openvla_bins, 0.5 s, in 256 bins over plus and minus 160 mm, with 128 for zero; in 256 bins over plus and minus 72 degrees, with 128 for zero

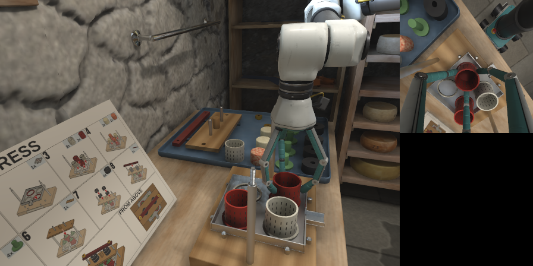R 191 111 587, 6 90 43, -4 43 -90, 54, tips 0 -32 199, 30 18 199, -29 17 199. Base. Camera 453, -6 -90 -43

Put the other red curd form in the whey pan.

128 127 128 128 128 128 80 128 117 130 144 137 132 112 137 132 128 128 128
